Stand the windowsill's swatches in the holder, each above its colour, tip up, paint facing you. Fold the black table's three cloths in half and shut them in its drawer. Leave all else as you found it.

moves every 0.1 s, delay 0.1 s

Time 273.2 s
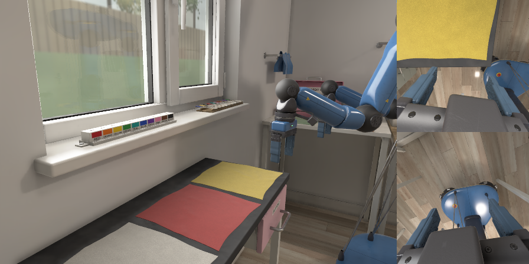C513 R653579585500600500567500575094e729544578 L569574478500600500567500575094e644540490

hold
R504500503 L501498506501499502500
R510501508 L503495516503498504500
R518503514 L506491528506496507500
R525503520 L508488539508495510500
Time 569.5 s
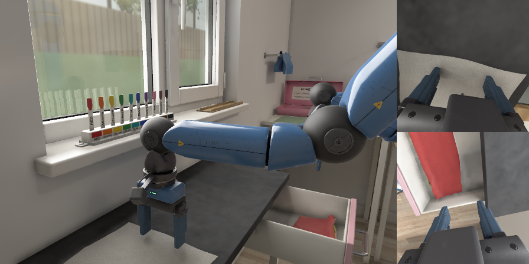C513 R585575463491600505414490549053e664541440 L477590386500600500587500450083e553524363

hold
L500500500
hold
hold
L500501500
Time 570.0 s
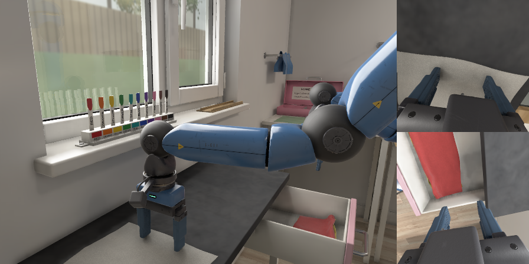C513 R585575463491600505414490549053e664541440 L477591386500600500587500450083e553524363

L500502500
L500503500
L500502500499500500500
L501501500
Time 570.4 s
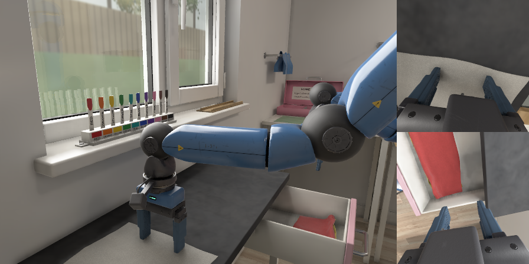C513 R585575463491600505414490549053e664541440 L477592386500600500587500450083e553524363

L501501500
L500502500
L500503500
L500503500500500500503
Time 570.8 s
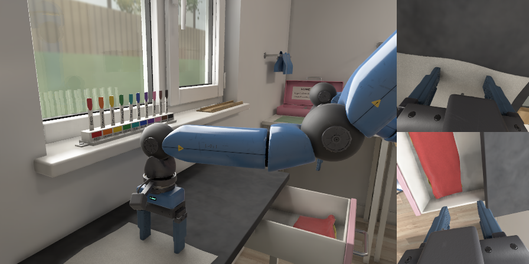C513 R586575463491600505414490549053e664541440 L477592386500600500587500450083e553523364

hold
L502504502
L504504505
L507504510500500499497
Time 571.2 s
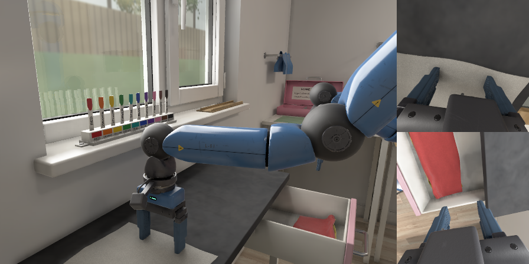C513 R585575463491600505413490549053e664541440 L477592386500600499587500450086e553524364

L509503514
L512504517
L514504520500500500509
L516504524
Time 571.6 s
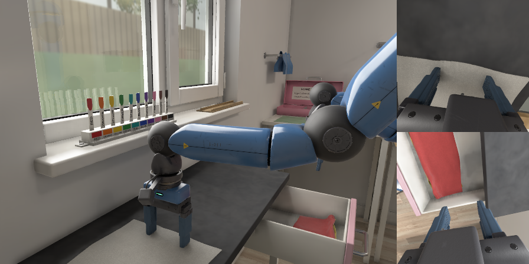C513 R585575463491600505414490549053e664541440 L481592393499600499587500451083e556525366

L517504526
L518504528
L519503530501500499500
L520503531
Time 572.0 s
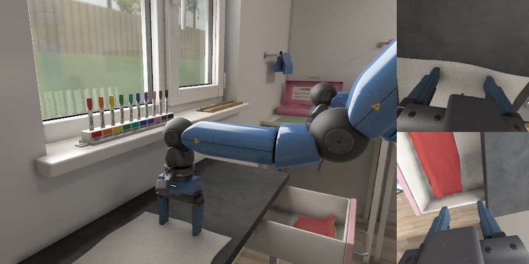C513 R586575463491600505414490549053e664541440 L488592404500600499587500450085e560526370

L519503530
L519503530
L519503530
L519503530
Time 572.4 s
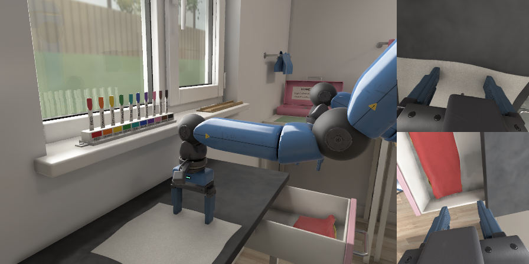C513 R586575463491600505414490549053e664541440 L495592417500600499587500451085e563527375

L519503530
L519503530
L519503530
L519503530
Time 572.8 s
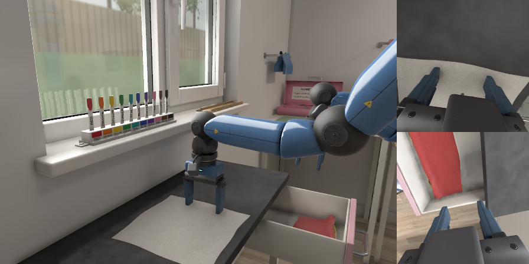C513 R585575463491600505414490549053e664541440 L503592429500600500587500451085e565526380

L519503530
L518503529
L518503528
L517503527
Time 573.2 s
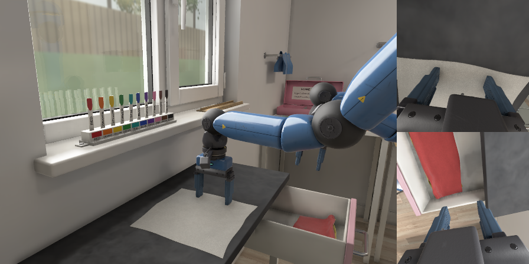C513 R585575463491600505414490549053e664541440 L510592441500600500587500451085e567524386

L515503524
L513503521
L512503518
L510503515
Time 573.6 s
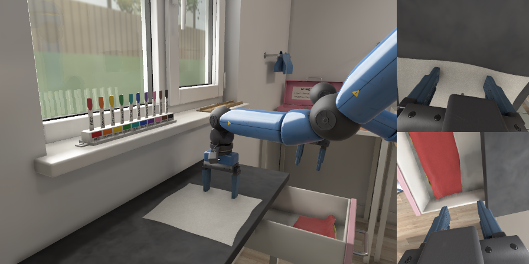C513 R585575463491600505414490549053e664541440 L515592450500600500587500451085e567521391

L508503512
L507503509
L505503507
hold
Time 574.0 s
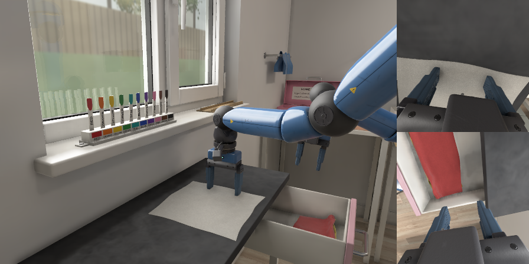C513 R585575463491600505414490549053e664541440 L517592454500600500587500451085e568520394

hold
hold
R493500502 L502497501500500500497
R485500504 L501491499
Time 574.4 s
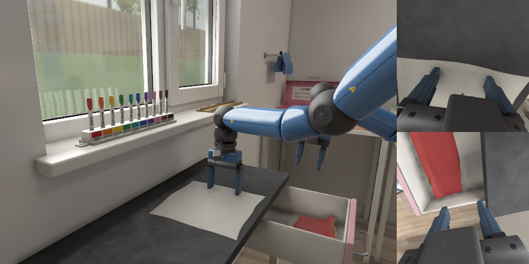C513 R584575463491600505414490549053e663542441 L518592454500600500587500450085e568520394

R477500505499501499500 L497486495
R471501505 L494484491
R465502503499500499500 L489487483501500499494
R460502500499499498500 L485491474500500499488
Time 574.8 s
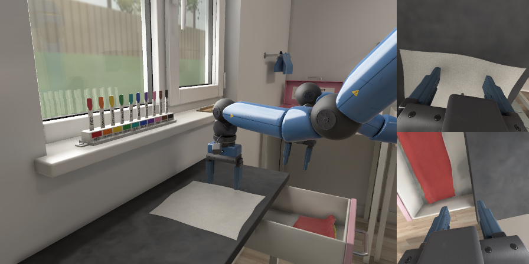C513 R572576465493600503414492550053e650541444 L515586450500600500587500451076e568522390

R456503499499499498500 L482494468
R453504499499500498500 L480495467500500500494
R453504498499500498500 L481496466
R453504495499499499500 L481497467500499500496
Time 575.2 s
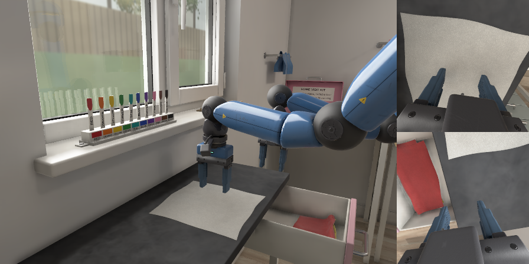C513 R551578464497600502413497549053e630537448 L507583435501600500587500451064e567526382

R454506490499499499500 L483500469
R455508486 L484501472499500500496
R456508484499500500500 L485502473
R457508484499500500500 L485503474500499500496
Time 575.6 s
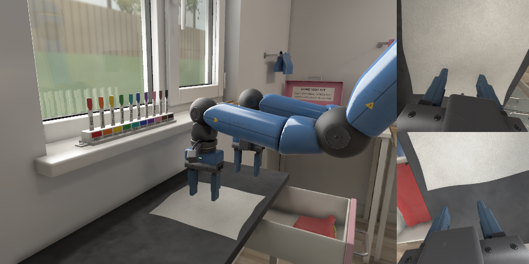C513 R531581459499600500413499549053e611528448 L499584422501600500587499451056e565527377

R463508486 L488504478
R470509489500500500500 L490505483
R479512492 L493509488
R488515495 L496513492
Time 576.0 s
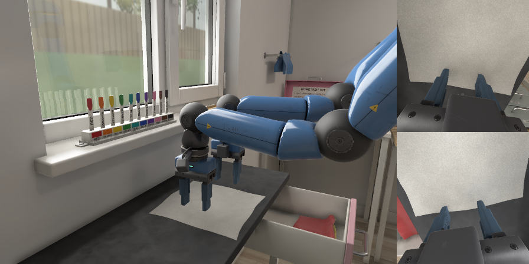C513 R517586454500600500413500549053e597517447 L494587414501600500588499452052e563527373

R495515497 L499514497
R499512498 L500512499
R500507499 L500507500
hold
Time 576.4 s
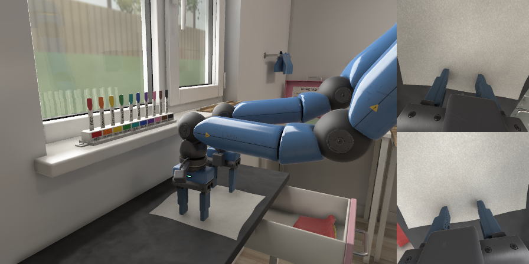C513 R516591453500600500413500549053e594515447 L494592413501600500588499452052e563527373

hold
hold
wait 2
R500501501499500499500 L500501500500500501500
R499502501 L500502500
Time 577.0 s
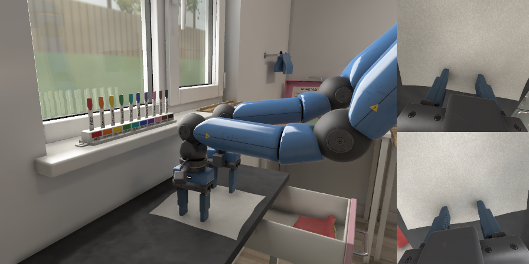C513 R516591453500600500413500549053e594514447 L494592413500600500588500452052e563527373

L500503500
R499501500 L500503500
hold
R499502500 L500502500
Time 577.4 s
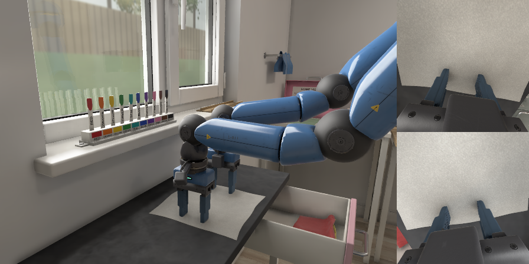C513 R516592453500600499413501549053e592513447 L494592413500600500588500452052e563527373

hold
R500501500
R500502500500500500497
R500502500500500500490 L500502500500500500492
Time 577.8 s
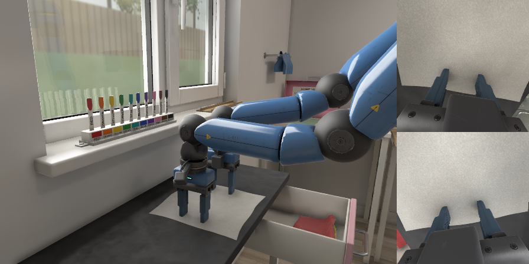C513 R516592453500600499413501549053e592513447 L494592413500600500588500452052e563527373

R500503500500500500490
R500503500500499499490
hold
hold
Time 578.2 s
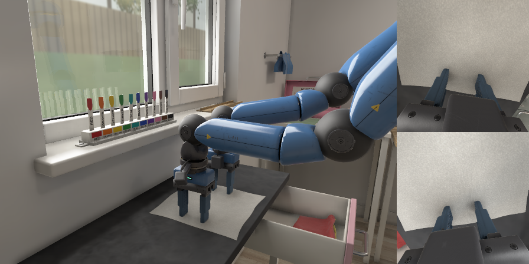C513 R515593453500600500412500548043e592512447 L494592413500600500588500452044e563527373

hold
R502503499500500500494 L500502500500500500493
hold
hold
